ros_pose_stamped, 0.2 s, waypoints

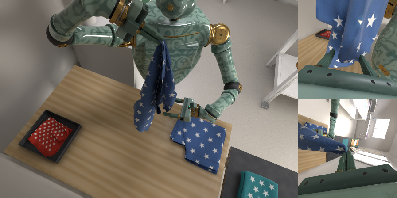R 357 -115 686, 21 84 -50, -14 53 84, 3. L 375 -28 259, -35 -90 -27, -93 36 1, 76. Base. Camera 805 -197 1090, -50 8 -86, 7 100 5
right_pose: {position: {x: 0.3575, y: -0.1153, z: 0.6863}, orientation: {x: -0.011, y: 0.865, z: 0.484, w: 0.128}}
right_gripper: {position: 0.0031}
left_pose: {position: {x: 0.3755, y: -0.0278, z: 0.2591}, orientation: {x: 0.452, y: -0.656, z: 0.339, w: 0.501}}
left_gripper: {position: 0.0758}
base: {forward: 0.0000, left: 0.0000, turn_left: 0.000}

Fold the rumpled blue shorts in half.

right_pose: {position: {x: 0.3562, y: -0.1153, z: 0.6863}, orientation: {x: -0.008, y: 0.865, z: 0.484, w: 0.132}}
right_gripper: {position: 0.0026}
left_pose: {position: {x: 0.3729, y: -0.0356, z: 0.2591}, orientation: {x: 0.456, y: -0.650, z: 0.347, w: 0.500}}
base: {forward: -0.0001, left: 0.0000, turn_left: 0.000}
